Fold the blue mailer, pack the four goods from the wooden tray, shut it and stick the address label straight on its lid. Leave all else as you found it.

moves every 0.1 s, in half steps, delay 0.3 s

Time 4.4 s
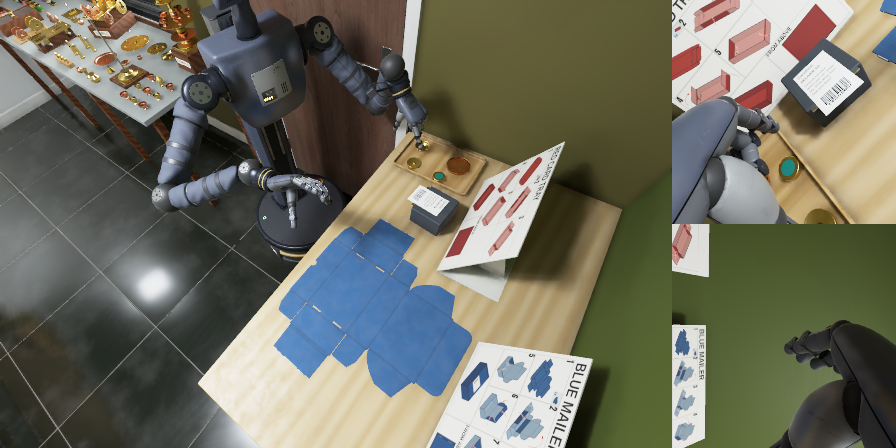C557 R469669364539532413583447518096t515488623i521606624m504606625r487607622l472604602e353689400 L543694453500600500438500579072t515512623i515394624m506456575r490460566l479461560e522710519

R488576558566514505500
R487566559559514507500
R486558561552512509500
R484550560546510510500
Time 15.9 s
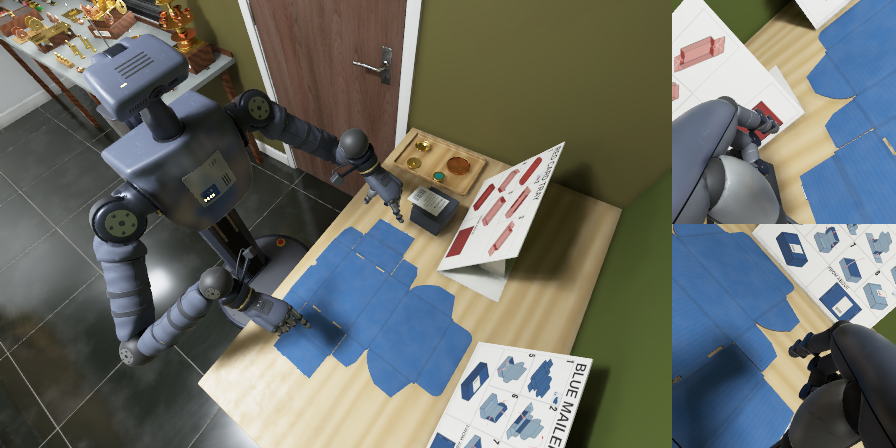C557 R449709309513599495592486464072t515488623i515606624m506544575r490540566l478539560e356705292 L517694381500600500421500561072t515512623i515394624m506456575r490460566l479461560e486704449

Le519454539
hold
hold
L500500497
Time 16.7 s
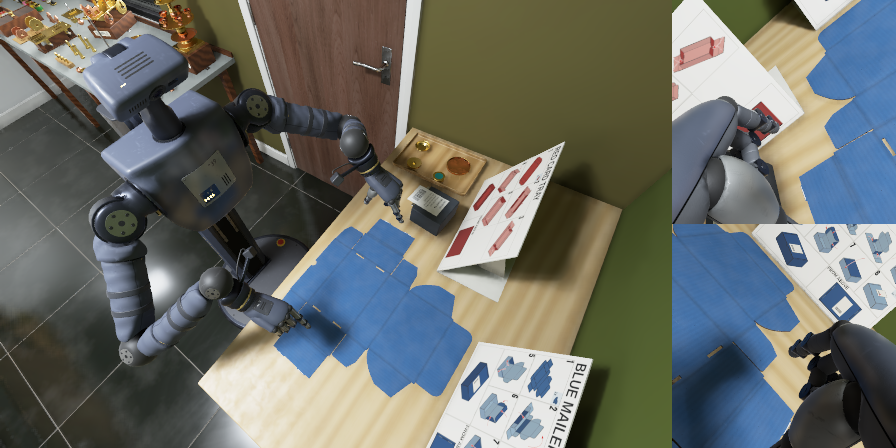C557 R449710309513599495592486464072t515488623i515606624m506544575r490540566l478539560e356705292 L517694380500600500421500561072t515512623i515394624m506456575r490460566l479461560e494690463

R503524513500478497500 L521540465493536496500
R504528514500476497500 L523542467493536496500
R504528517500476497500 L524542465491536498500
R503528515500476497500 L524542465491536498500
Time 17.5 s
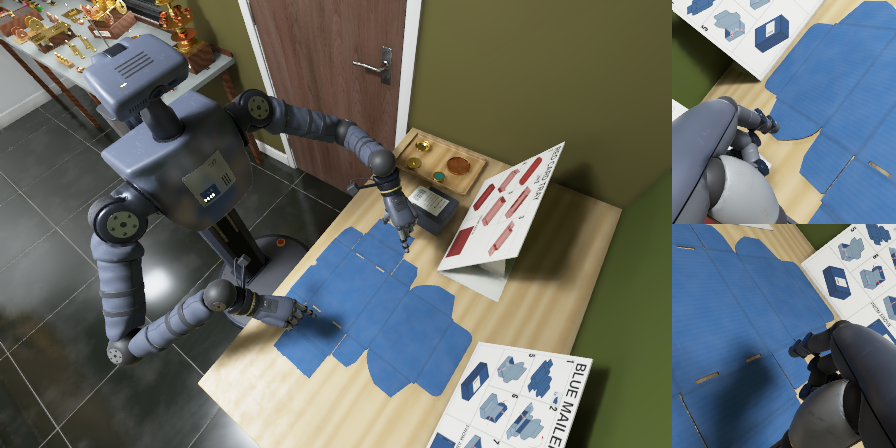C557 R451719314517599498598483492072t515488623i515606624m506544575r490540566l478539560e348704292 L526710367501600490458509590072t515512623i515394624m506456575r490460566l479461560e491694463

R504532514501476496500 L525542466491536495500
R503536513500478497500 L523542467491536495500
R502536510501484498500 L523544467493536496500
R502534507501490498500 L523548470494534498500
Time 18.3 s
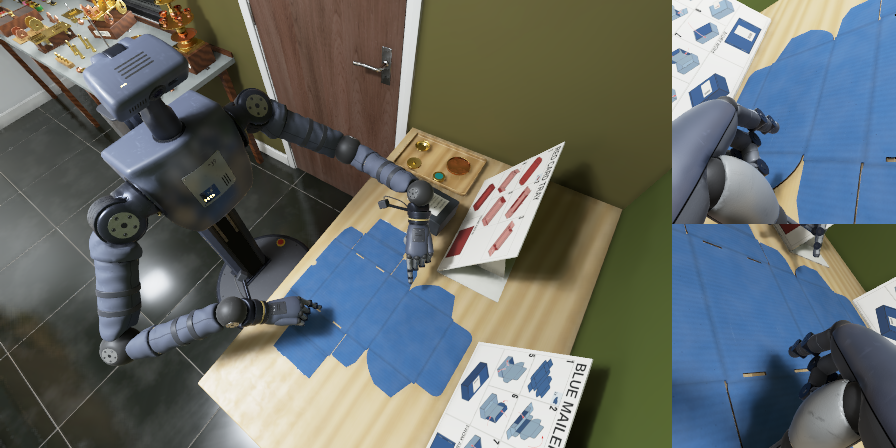C557 R453733320520598504596479521072t515488623i515606624m506544575r490540566l478539560e344704292 L536729352497598480510520597072t515512623i515394624m506456575r490460566l479461560e492697446

R511508496 L491516505
R516504487 L481506507
R505500478 L473500498
R489498470 L469500487
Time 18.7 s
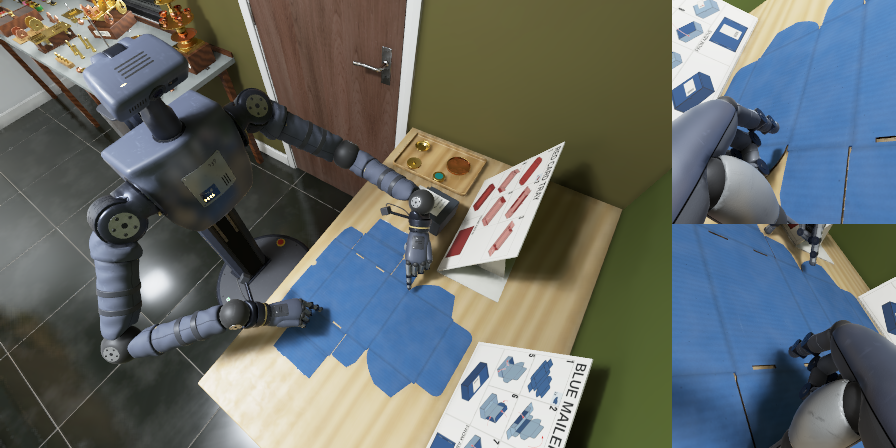C557 R453737320520598504596479521072t515488623i515606624m506544575r490540566l478539560e343705294 L536737352497598479513521597072t515512623i515394624m506456575r490460566l479461560e491699442

R478500464 L468500479
R477500465 L469500474
R477500468 L469500474
R477500468 L471500476t502499501
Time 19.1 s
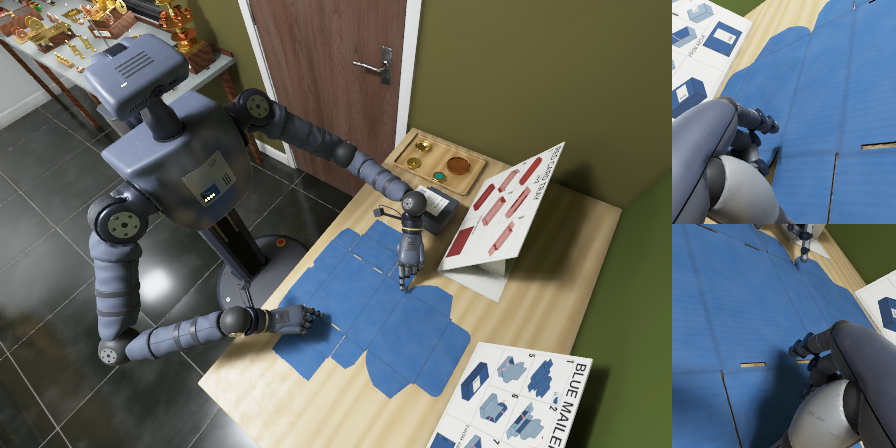C557 R453737314520598504596479521072t515488623i515606624m506544575r490540566l478539560e343703292 L530738351497598479513521597073t514513623i515394624m506456575r490460566l479461560e489701445

R477500465 L471500476
R478500466 L472500477
R480500471 L475500480t501498501
R482500477 L480498483
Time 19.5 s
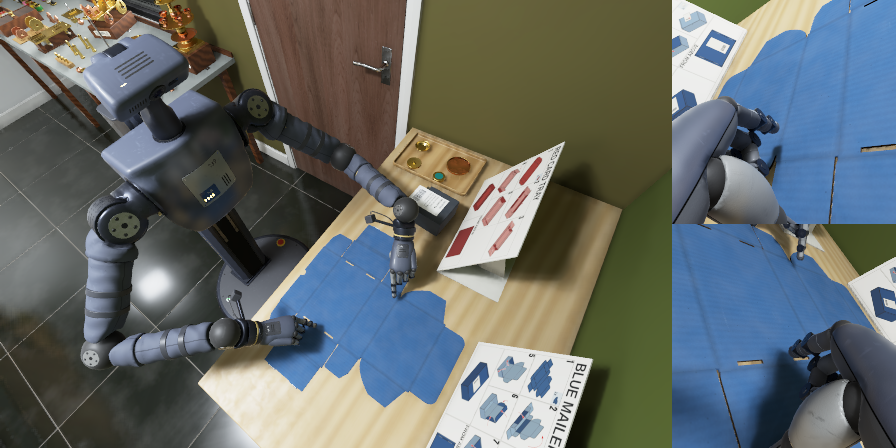C557 R449737308521598504596479521072t515488623i515606624m506544575r490540566l478539560e337698290 L525737346497598479513521597073t514513623i515394624m506456575r490460566l479461560e488703443

R488494490 L493490486
R491488498 L505480491500500500500
R489478504 L505468494504506495500
R485472511 L495462496508512494500t499501500
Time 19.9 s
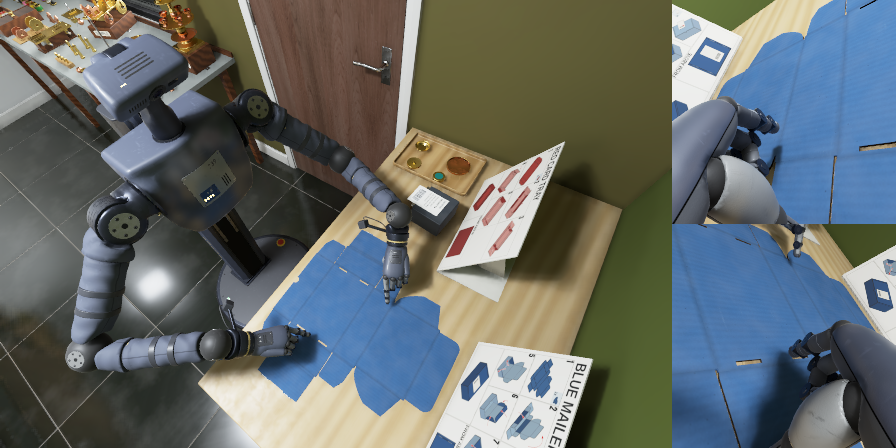C557 R444737301520598504596479521072t515488623i515606624m506544575r490540566l478539560e333693288 L519737341497598479513521597072t515512623i515394624m506456575r490460566l479461560e487704442

R488474527500508503500 L474470500513516490500
R494482539499516504500 L457482501516522487500
R500488550499522504500 L451486503517524486500
R503494552501524506500 L449486505517524486500
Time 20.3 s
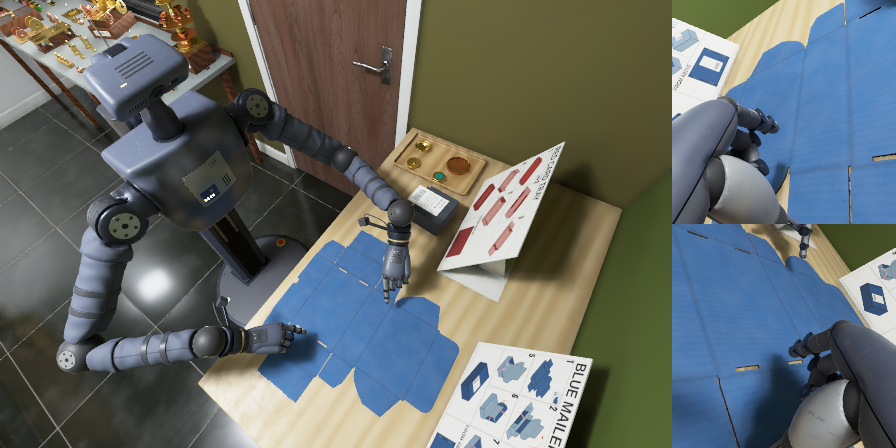C557 R441732303520598504596479520072t515488623i515606624m506544575r490540566l478539560e330690287 L519730340499599483520516597072t516512623i515394624m506456575r490460566l479461560e489701439

R505496551501524506500 L448488503517524486500
R506496549499522504500 L448488503517524486500
R506498546499520504500 L449488505516524487500
R504498539499518504500 L453488503515522489500
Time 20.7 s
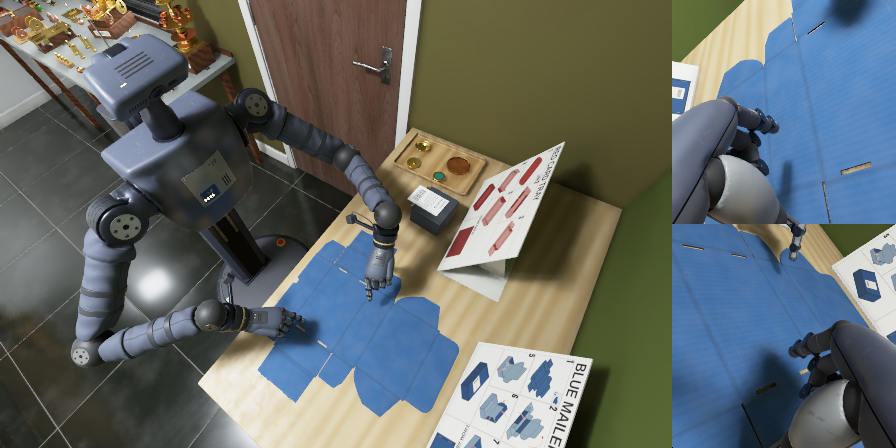C557 R441730313517599501598483504072t515488623i515606624m506544575r490540566l478539560e332697290 L508728341509600496538501593072t515512623i515394624m506456575r490460566l479461560e491698437

R503496528500514503500 L465492502512518489500
R502498517500508500500 L476494501508512494500
R501500508500504500500
R500500503
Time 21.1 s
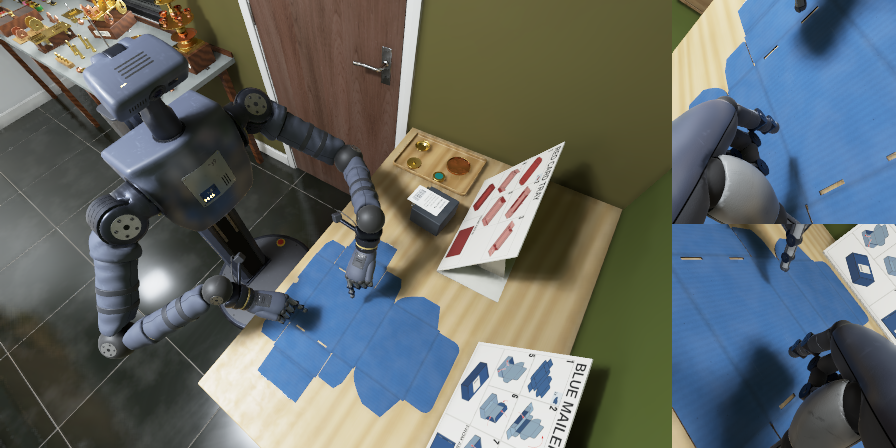C557 R442730322514599498598486489072t515488623i515606624m506544575r490540566l478539560e338707297 L498725342519598505552486584072t515512623i515394624m506456575r490460566l479461560e493696434

L500500500500500500500
hold
Rt500504501i500496501
R500500503t500512502i500489502 L497502497
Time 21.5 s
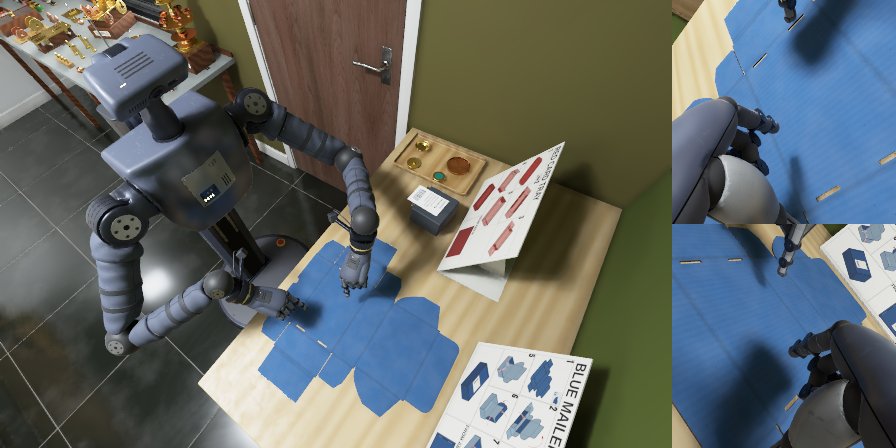C557 R442729324514599498598486486072t515488623i515606624m506544575r490540566l478539560e340710300 L496725342521598506555483582072t515512623i515394624m506456575r490460566l479461560e493695432

R501502506i500488501 L492504494
R501504508t500512499i500487495 L484508484
R503506513500498503500t500509494i500489490 L478512476
R502506517t499510490i500487483 L470514470500498500500
R502506520t500511484i499495492 L469518469
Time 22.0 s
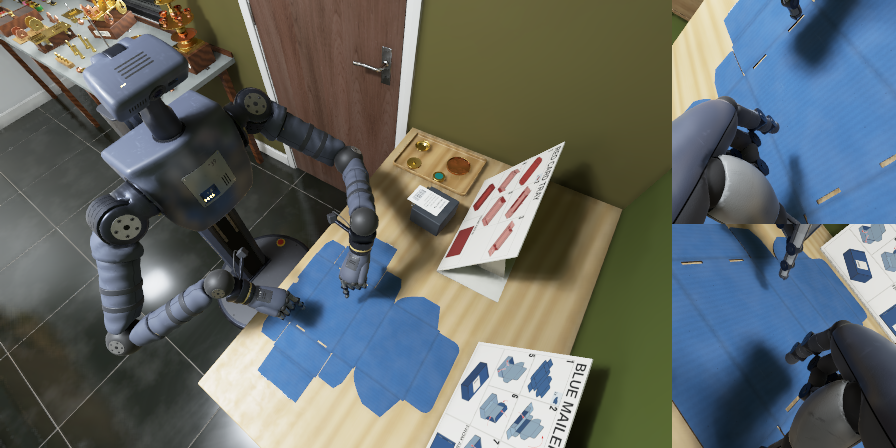C557 R442730324514599498598486486057t515498625i516595626m506544575r490540566l478539560e340710300 L495725342521598506555483582072t515512623i515394624m506456575r490460566l479461560e493695431

R504508524500500503500t500505491i500497493 L473524473
R504508527t501505492i501499497 L480528481
R504508524500500503500t500504500i501495499m500500499l501500499 L489532491
R502510525t500502497i500499499m500499500l501500500 L497532497
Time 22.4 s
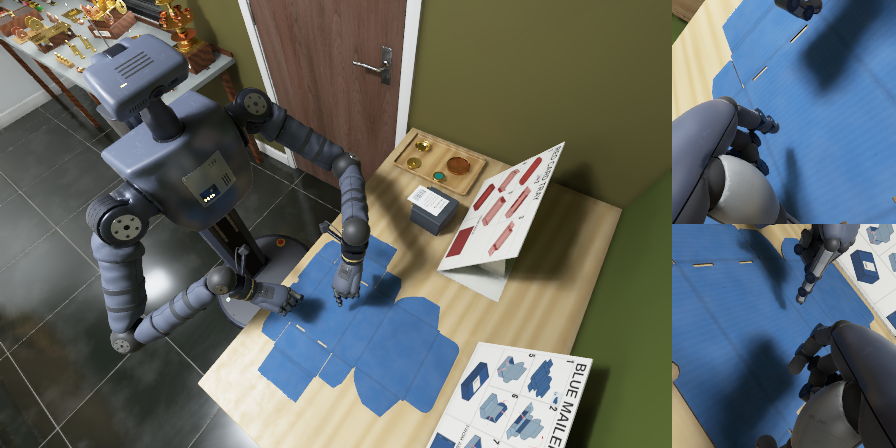C557 R443731328513599498598487487035t515511615i515579611m506544575r490540566l478539560e342712302 L489728336521598507554483582072t515512623i515394624m506456575r490460566l479461560e491697426

R504510524500500503500t500504500i501495498m500500499r500500499l500500499 L502526501
R502508523t500499498i500501499m500500501r500501500l500500501 L502522504
R503506518500498503500t500499499i500502500l500500501 L504522508
R503504515r500500501l501500500 L506520508
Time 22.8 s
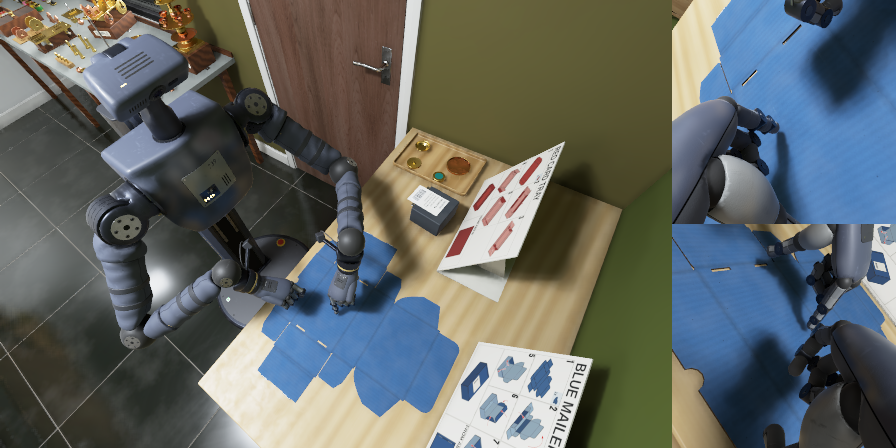C557 R444733333511599499599489487028t516517609i516576609m506544574r490540566l479539560e345715305 L487735333521598507554483582072t515512623i515394624m506456575r490460566l479461560e488699424

R502504510 L506524508
R502504504m500500499 L506526505
L505524504i501504501
Li501504502
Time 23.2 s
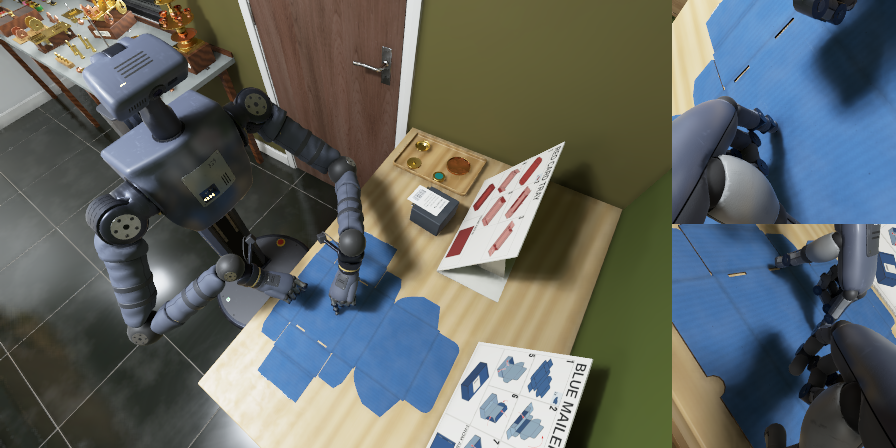C557 R444734338509600499599491488029t516516607i516577608m506544575r490541566l479539560e348717307 L487738334520598505554485582073t515512623i515393623m506456575r490460566l479461560e487701426

R503502497 Li501506502
hold
Li502507503
Li502508503
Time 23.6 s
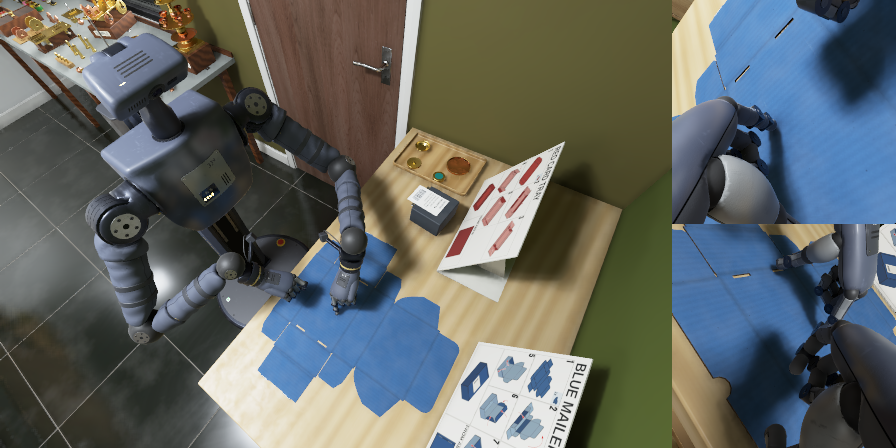C557 R444735339509600499599491488030t516516607i516578608m506544574r490540566l479539560e348717308 L487738334519598503555487583074t515512623i514391622m506456575r490460566l479461560e487701428

R503502497 Li502508503
R504502495 Li502509503
hold
Li502509503
Li502510503
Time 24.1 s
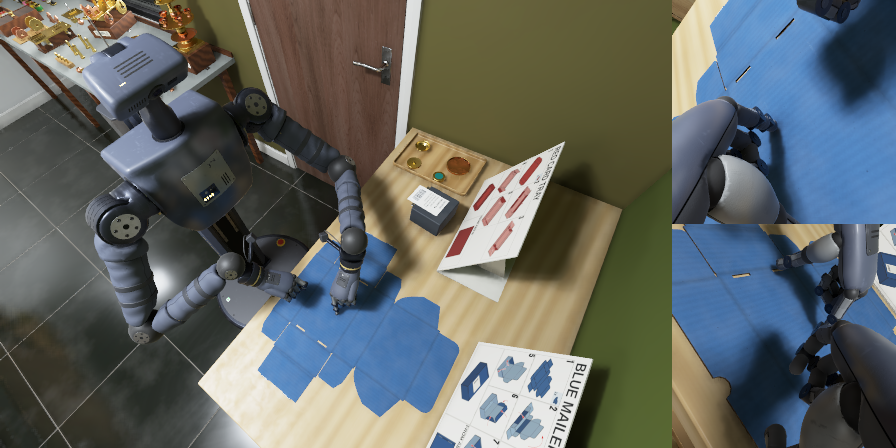C557 R444735339509600499599491488030t516516607i516578608m506544574r490540566l479539560e348717308 L487739334519598502555487583074t515512623i515392623m506456575r490460566l479461560e487702428

hold
L505524507
Li502511504
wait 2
L505522504i503513504
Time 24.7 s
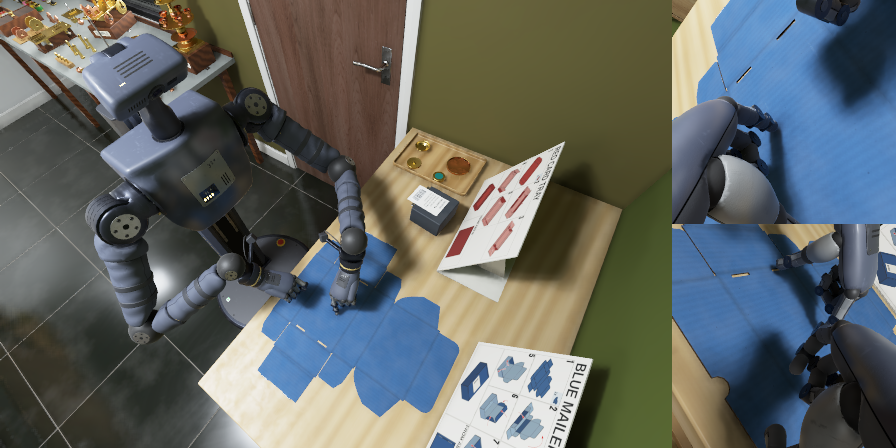C557 R444735338509600499599491488030t516516607i516578608m506544574r490540566l479539560e348717308 L487738334519598502555488583073t515512623i515392623m506456575r490460566l479461560e487702428

R500506500
R496516502502500501500
R492528504503500503500 Li502513504
R492538504503500503500
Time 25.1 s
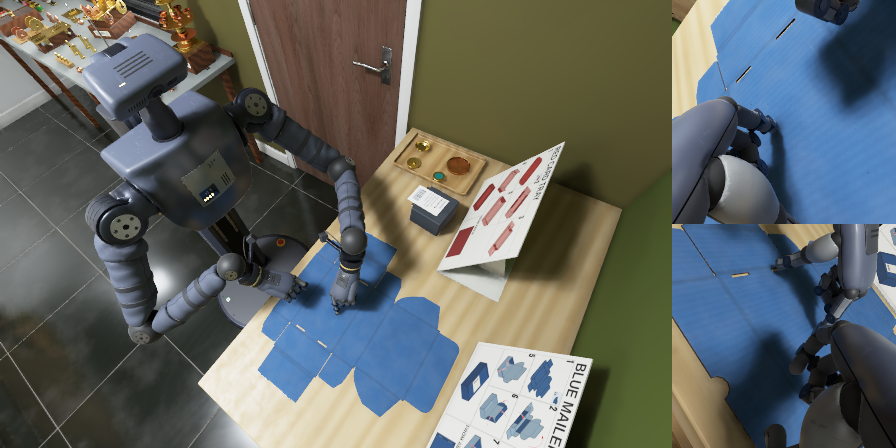C557 R444735338509600499599491488030t516516607i516578608m506544574r490540566l479539560e348717308 L487739334519598502555488583073t515512623i515393623m506456575r490460566l479461560e487702428

R496538499
R500530497 Li502514504
R507520495
R515508492
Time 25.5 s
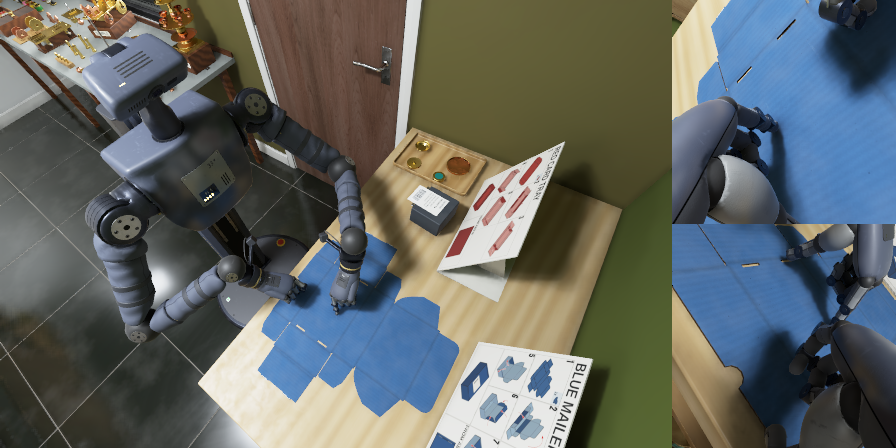C557 R442740339508600500599492488030t516516607i516578608m506544574r490540566l479539560e345718309 L487738334519598502555488583073t515512623i515393623m506456575r490460566l479461560e487702428

R519506487 L505524507i502515504
R519506487
R516502487498500499500 Li503515504
R513496490497500495500
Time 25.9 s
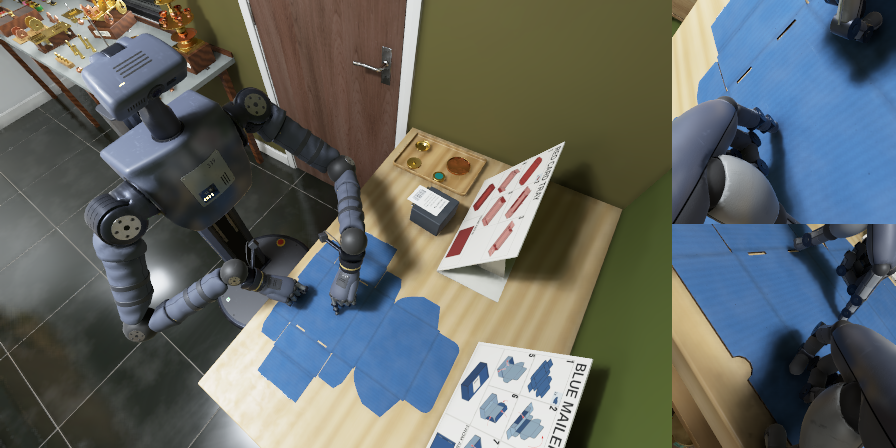C557 R443744339508600500599492488030t516516607i516578608m506544574r490540566l479539560e344718310 L487738334519598502555488583073t515512623i515393623m506456575r490460566l479461560e487702428

R511488493490500487500t497503499
R507482495485500477500
R505480497480500471500t496504498
R503484497477500468500t496505498 Li505513503
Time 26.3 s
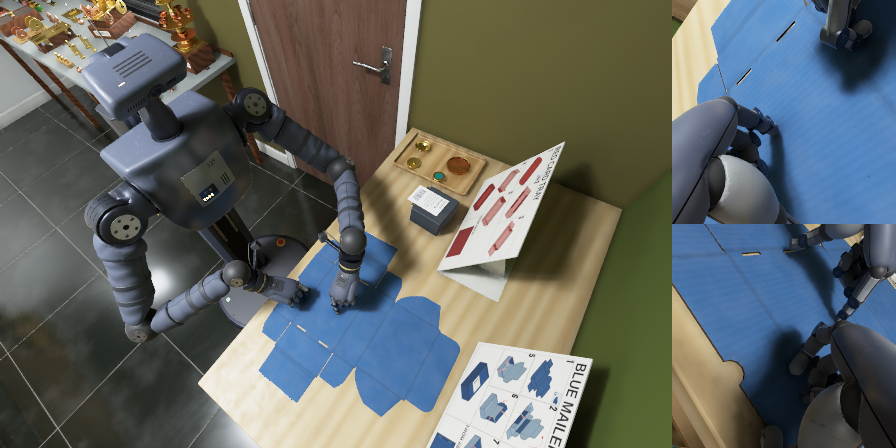C557 R445743337508600500599492488032t518513608i516578608m506544574r490540566l479539560e345718309 L487738334519598502554488583072t515512623i514395624m506456575r490460566l479461560e487702428

R503486497477500468500t496505498
R503488497479500469500t495505497 Li506512503
R504488498479500469500t495505497
R504490498477500468500e458500535 Li507512504
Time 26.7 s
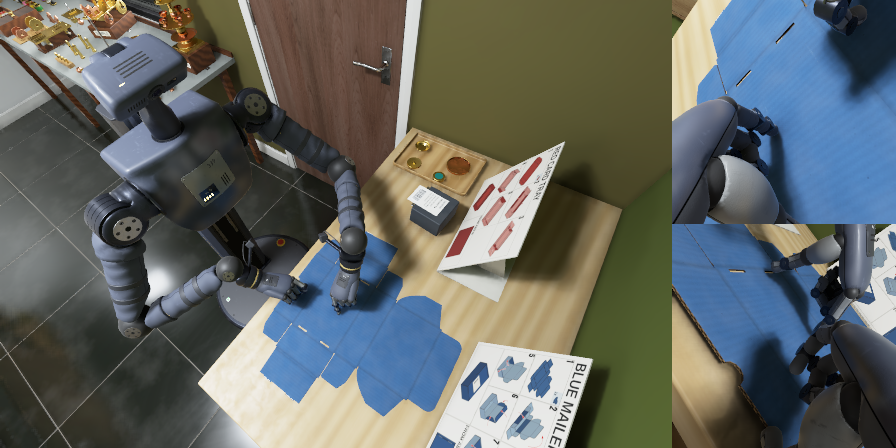C557 R445740337527595487595471490032t518514608i516578608m506544574r490540566l479539560e337718313 L487738334519598502554488583071t515512623i513396624m506456575r490460566l479461560e487702428

R507480495479500469500
R513466490482500475500
R521456484485500477500 Li508511503
R528456482485498477500
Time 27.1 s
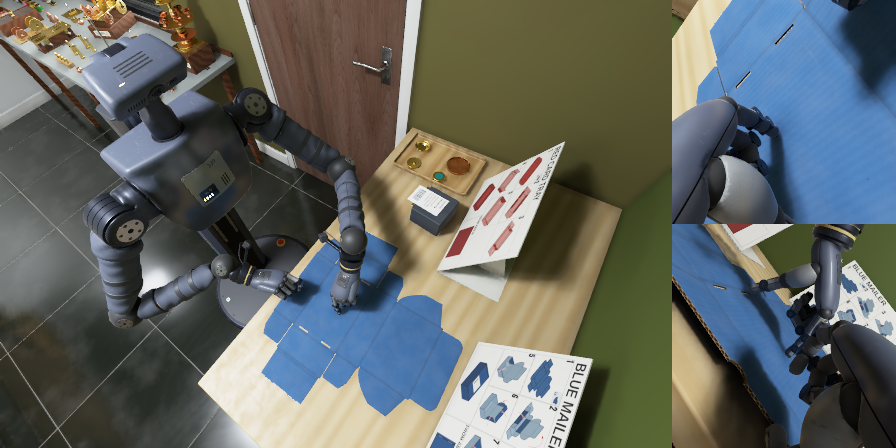C557 R445737337547584472586450496029t516517607i516578608m506544574r490540566l479539560e327718320 L488738334520598502554488583070t515512623i513397624m506456575r490460566l479461560e487702428

R531458479485500480500t498501499 Li508511503
R535464474490500487500 Li508511503
R538474467498502496500
R538486461508504506500t499499500
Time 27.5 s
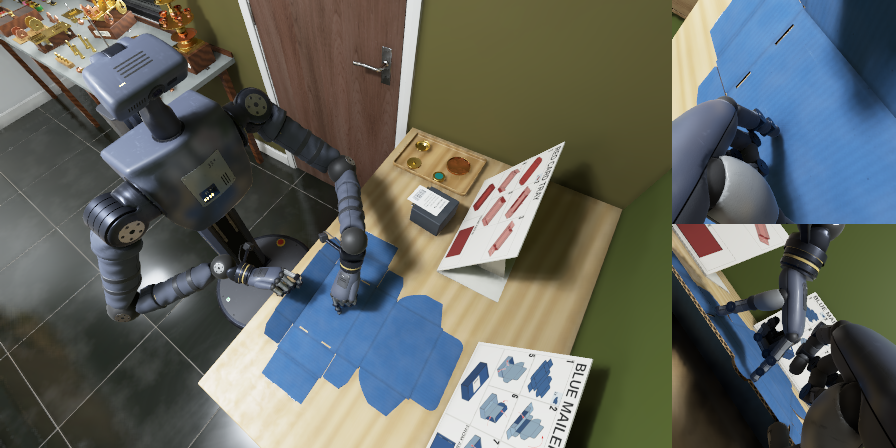C557 R448730335559572464578437502028t515518606i516578608m506544574r490540566l479539560e325719324 L488738333520598502554488584070t515512623i514398625m506456575r490460566l479461560e487702428

R534496456518508515500
R530504455525510520500e554494451 Li508511503
R526510456526512522500t500498500e550494458
R520514457526516519500e543496473 Li508511503
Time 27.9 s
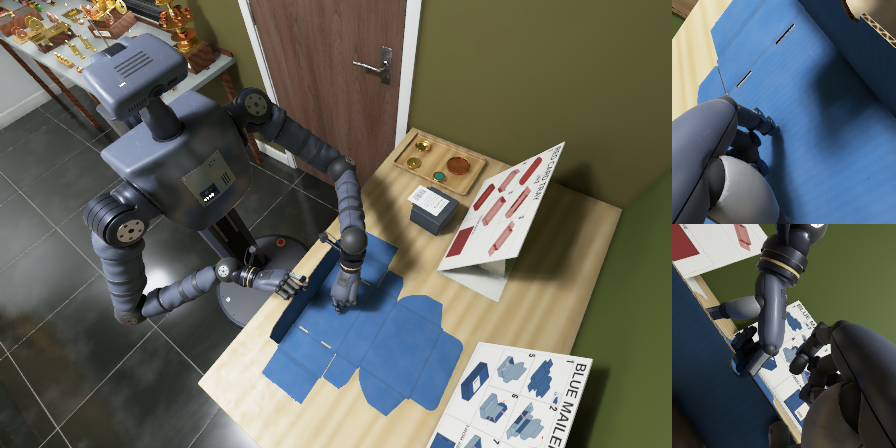C557 R455724329563568462574433503027t515518606i516578608m506544574r490540566l479539560e332720321 L488738333520598502553488584070t515512623i515397624m506456575r490460566l479461560e487702428

R518516460526516519500
R516518462527516520500t500499500
R515520463526516522500
R515520463525516523500
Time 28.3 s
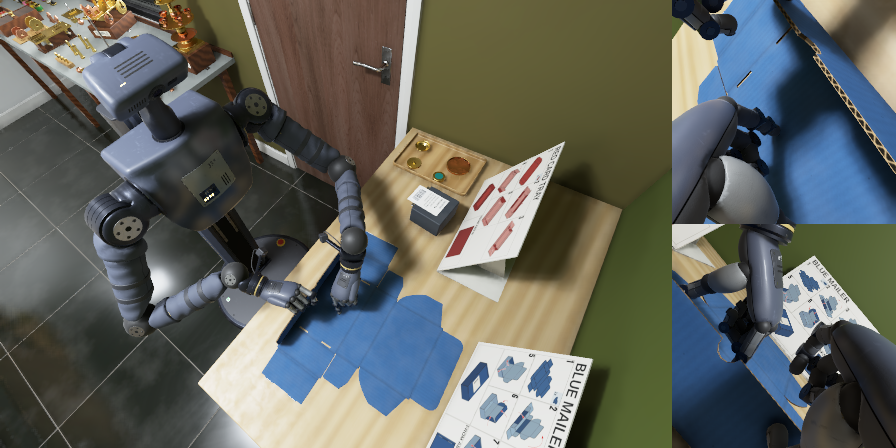C557 R459726321549582471582446484029t515517607i516578608m506544574r490540566l479539560e342719313 L488738333520598502553488584070t515512623i515397625m506456575r490460566l479461560e487702428

R514520467521512522500
R510518475515508520500
R507512482510506513500
hold
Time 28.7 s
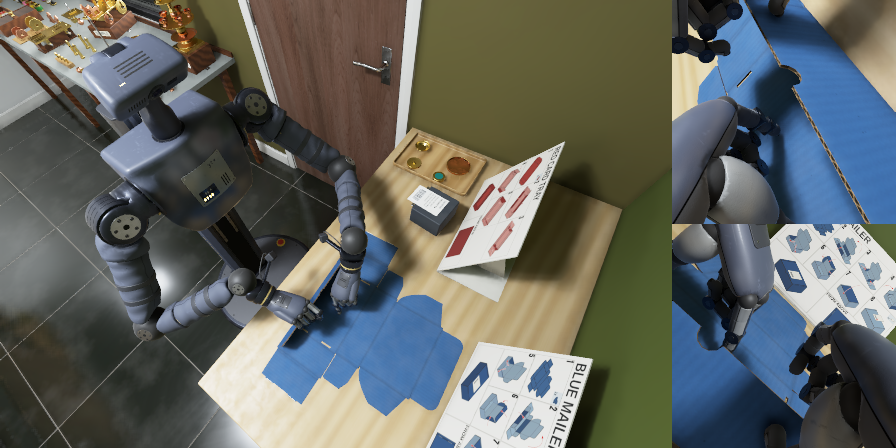C557 R461730315532593483587464465030t516516607i516578608m506544574r490540566l479539560e351719310 L488738333520598502553488584070t515512623i515397625m506456575r490460566l479461560e487702428

hold
Li508512503
hold
hold
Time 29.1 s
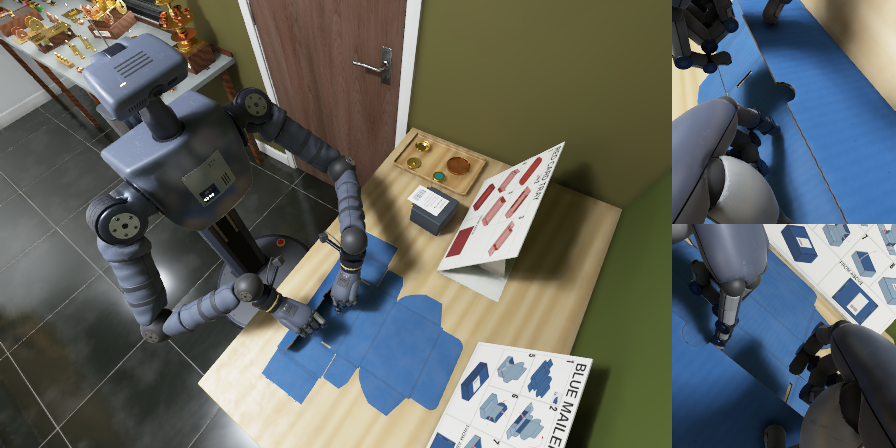C557 R462732312522597490588476459030t516516607i516578608m506544574r490540566l479539560e356718309 L488738333519598502553488584071t515512623i515397625m506456575r490460566l479461560e487702428

Rt498501499
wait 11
Rt499500500
hold
hold
hold
hold
Li507511503
hold
hold
Rt500501500
hold
hold
hold
R494494501498502499500
R482486503497504495500
R461480506495506488500
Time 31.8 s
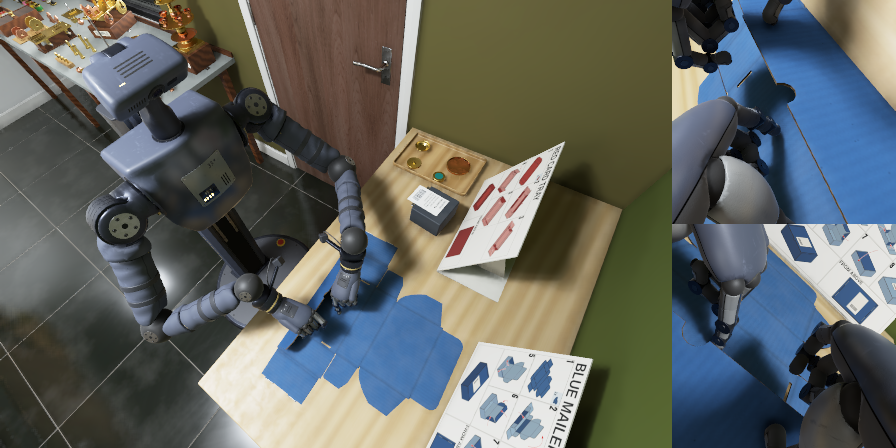C557 R462732312522597490588476459030t516516607i516578608m506544574r490540566l479539560e356718309 L488738333519598502553488584071t515512623i515397624m506456575r490460566l479461560e487702428

R438478509492508485500
R424484504492510485500
R421494494493510486500e400482511
R431504477495510488500t500499500e401470503
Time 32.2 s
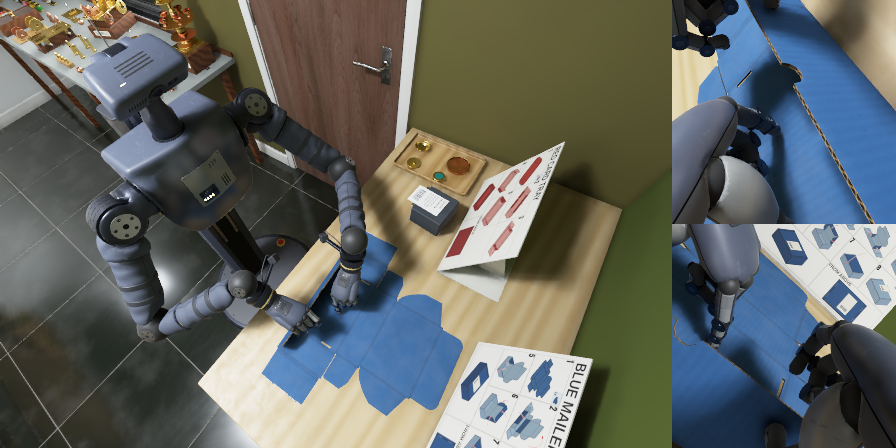C557 R459730312525596487586472458030t516516607i516578608m506544574r490540566l479539560e351719310 L488738333519598502553488584071t515512623i516397624m506456575r490460566l479461560e487702428

R444512461493510489500e412464500
R461512462494508492500
R476510475
R490504487498502499500
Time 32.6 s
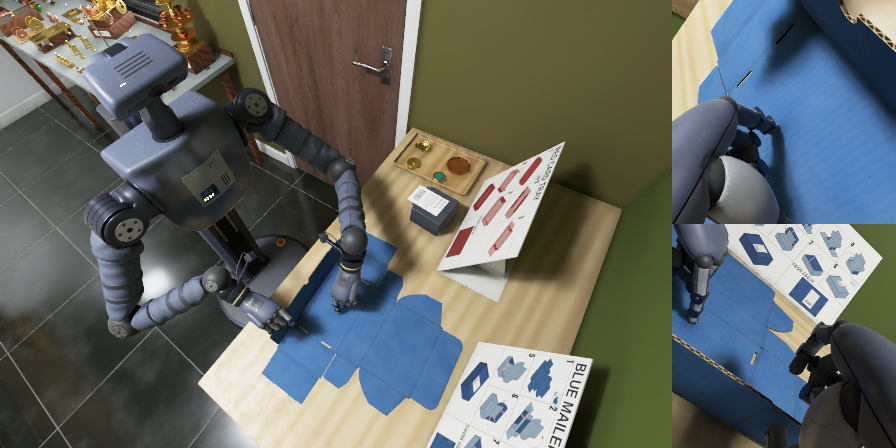C557 R441727311535591479578459453029t516517607i516578608m506544574r490540566l479539560e330715312 L488738333519598502553488584071t515512623i516397624m506456575r490460566l479461560e487702428

hold
Li506511503
hold
hold
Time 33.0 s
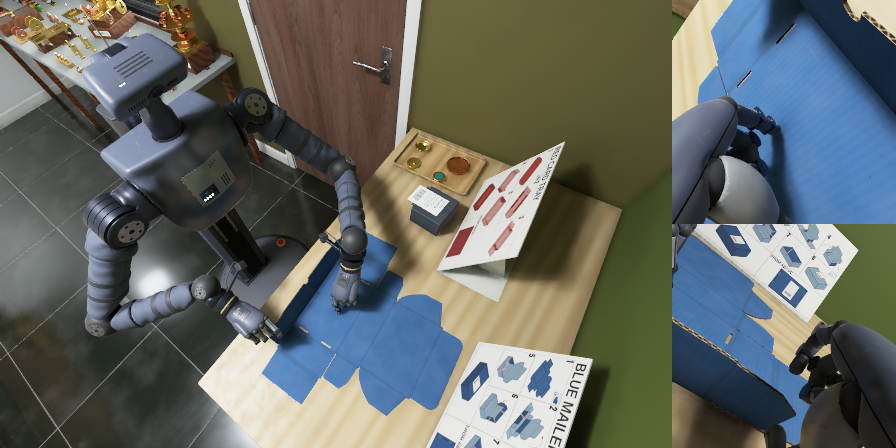C557 R435729306538589475575455452030t516516607i516578608m506544574r490540566l479539560e320710312 L488738333519598502553488584071t515512623i516397624m506456575r490460566l479461560e487702428

hold
hold
R502502501
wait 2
R501502498
hold
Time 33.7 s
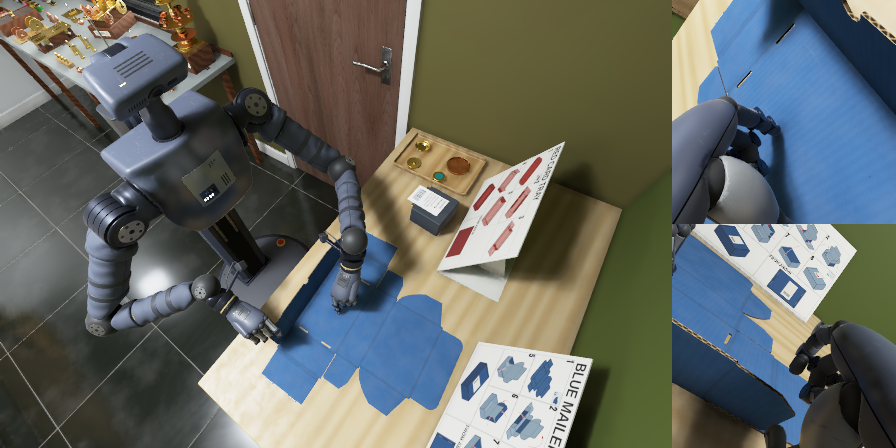C557 R435729306538589475575454451030t516516607i516578608m506544574r490540566l479539560e320710312 L488738333519598502553488584071t515512623i515397624m506456575r490460566l479461560e487702428

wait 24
R512506492
R521510484500500497500
R535504477
R544494472
R553488477
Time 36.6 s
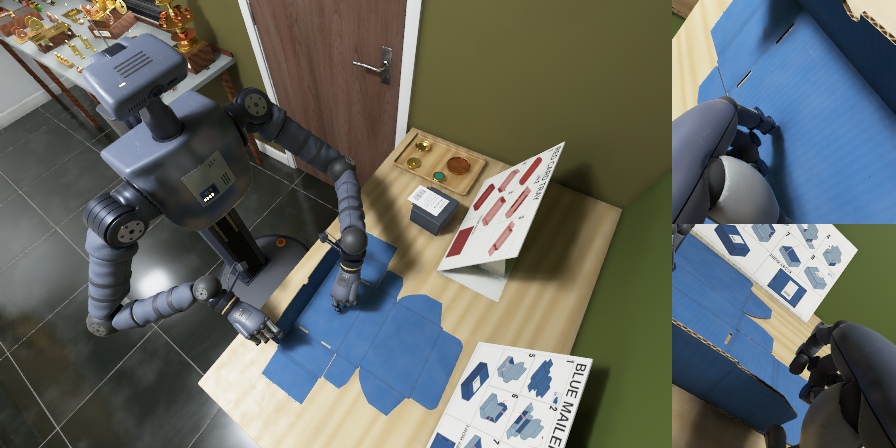C557 R436729305538589475574454451030t516516607i516578608m506544574r490540566l479539560e321711312 L488738333519598502553488584071t515512623i515397624m506456575r490460566l479461560e487702428

R555486484
R558486493
R558486502t501501500
R559488510500500503500 Li505511503
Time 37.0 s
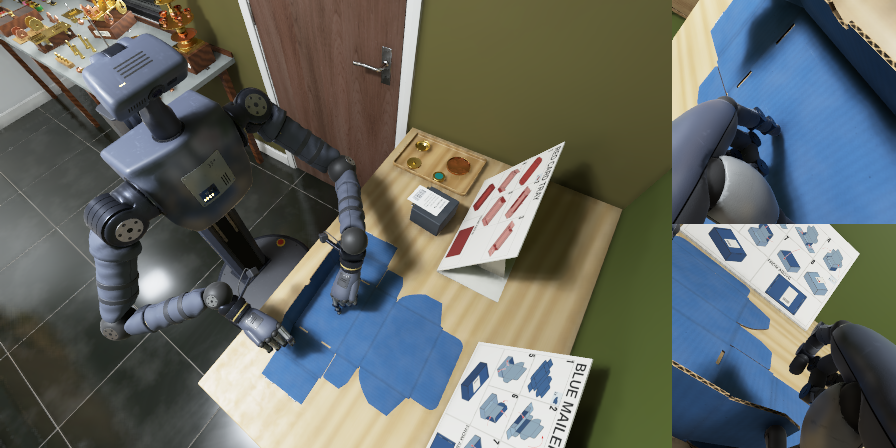C557 R446728300539588474574453452030t515515607i516578608m506544574r490540566l479539560e329714310 L488738333519598502553488584070t515512623i515397625m506456575r490460566l479461560e487702428

R557492516503500505500e574514499
R550498524508500512500e575510500
R541504532512500517500e576508506 Li506511503
R525510545515500520500t501501499e565508512
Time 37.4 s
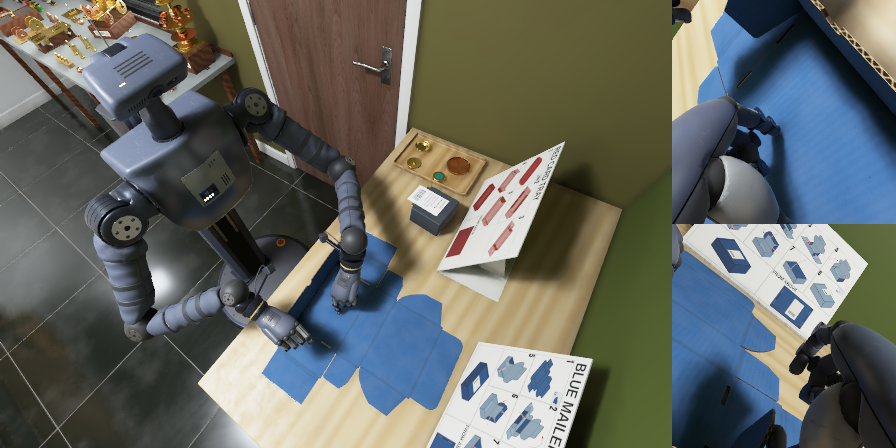C557 R458725301538589475575455451030t516516607i516578608m506544574r490540566l479539560e344718310 L488738333519598502553488584070t515512623i515398625m506456575r490460566l479461560e487702428

R510518550515500523500
R496524549512500520500
R487528544510502516500t501499500
R485526534507502511500
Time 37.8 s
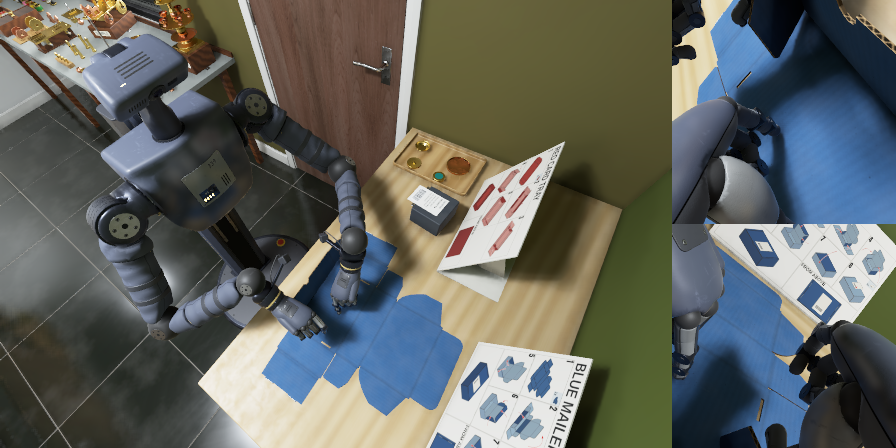C557 R465726309526595483580469448029t516517607i516578608m506544574r490540566l479539560e359720311 L488738333519598502554488584070t515512623i515398625m506456575r490460566l479461560e487702428

R489520522505500507500
R494512511
R500504503502500501500t500499500
hold
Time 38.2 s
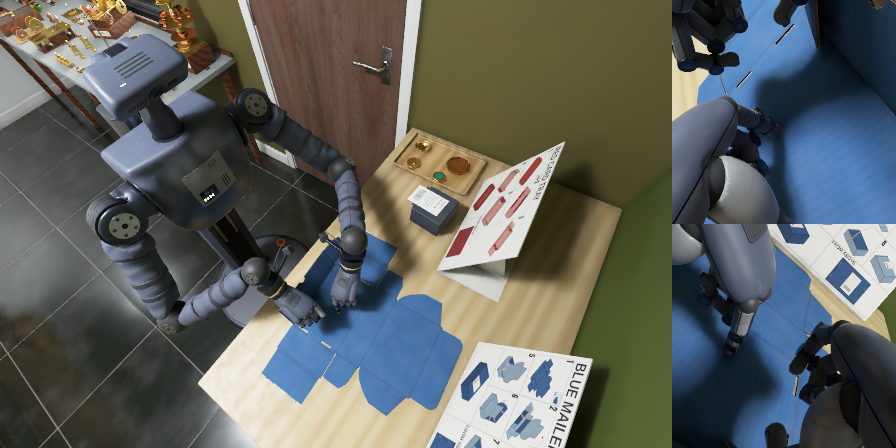C557 R462732318515598489582481446029t516517607i516578608m506544574r490540566l479539560e364722315 L488738333519598502554488584070t515512623i515398625m506456575r490460566l479461560e487702428

hold
Rt500499500
hold
Rt500499500
hold
Li507511503
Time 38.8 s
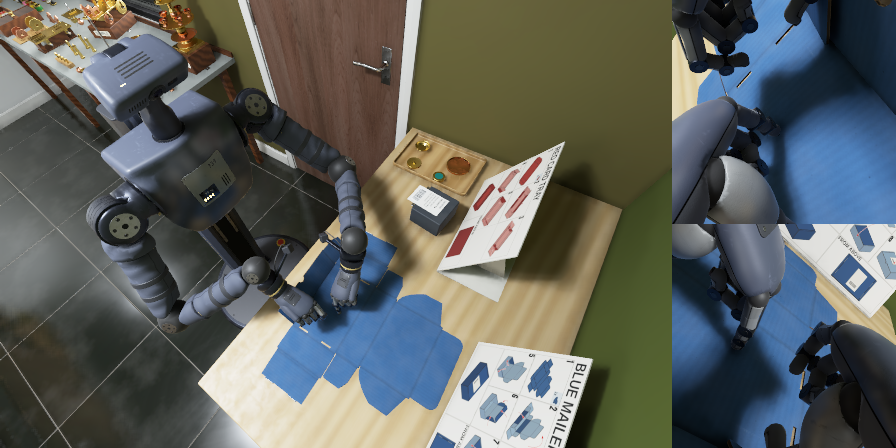C557 R461732319515598490582482446030t516515607i516578608m506544574r490540566l479539560e363723316 L488738333519598502554488584070t515512623i515398625m506456575r490460566l479461560e487702428

hold
hold
hold
hold
hold
Rt499499500
hold
Rt499500500
hold
hold
hold
hold
Rt501500500
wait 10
R501500498
R498488493500498497500t500501500
R495472488495494493500
R488450480492488488500
R485434472492484485500
R488436461493480486500t500499500
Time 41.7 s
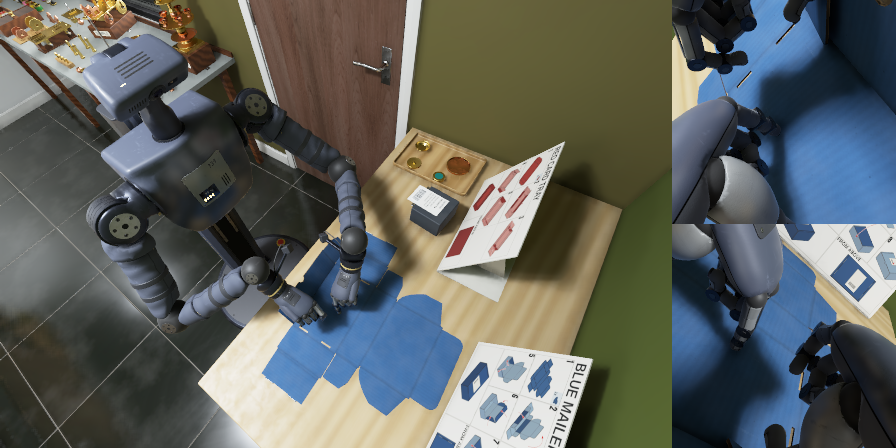C557 R461732319515598490582482446030t516516607i516578608m506544574r490540566l479539560e363722316 L488738333519598502554488584070t515512623i515397625m506456575r490460566l479461560e487702428

R499450455493474489500e466458438
R514478446497470497500e473452436
R526506441501468506500
R530518442502466510500
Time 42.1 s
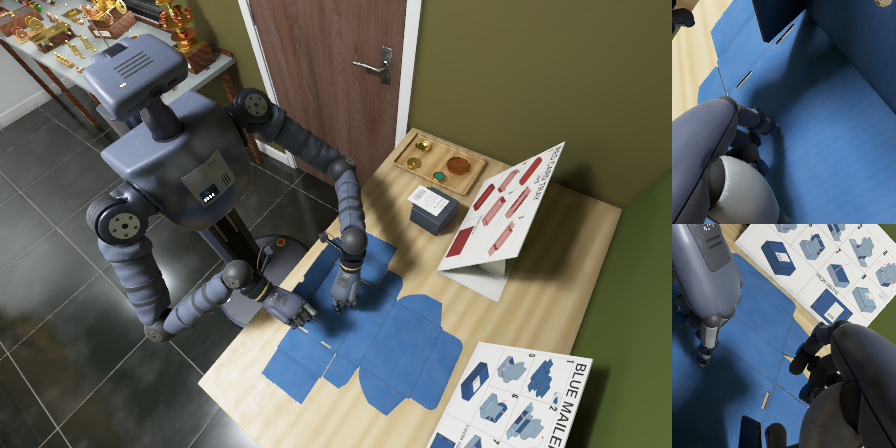C557 R459719313526596487586471458029t516517607i516578608m506544574r490540566l479539560e357718308 L488738333519598502553488584070t515512623i515397625m506456575r490460566l479461560e487702428

R530518442502466510500
R530518442501466508500
R530520442501468508500
R532520443502468510500
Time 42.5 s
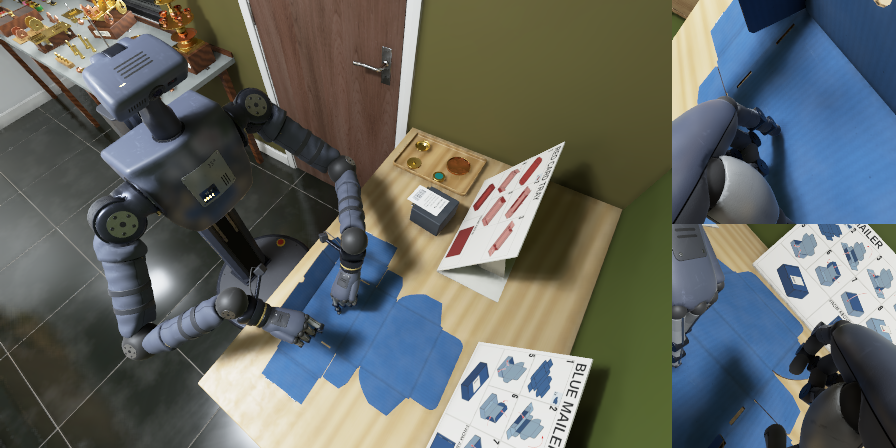C557 R463717301527596492594472480030t516516607i516578608m506544574r490540566l479539560e354708295 L488738333519598502553488584070t515512623i515398625m506456575r490460566l479461560e487702428

R532520443502466510500
R530524445499466510500
R531532447499468510500
R531550456498468512500
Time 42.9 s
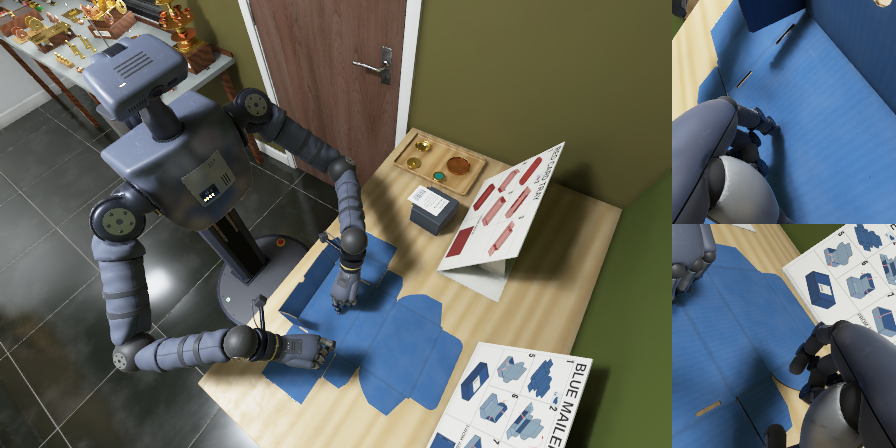C557 R469721289521598499598479504030t516516607i516578608m506544574r490540566l479539560e359699287 L488738333519598502553488584070t515512623i515398625m506456575r490460566l479461560e487702428

R529564465497470510500
R522574477495478509500
R517572486495486506500 Li506511503
R509556495496492502500
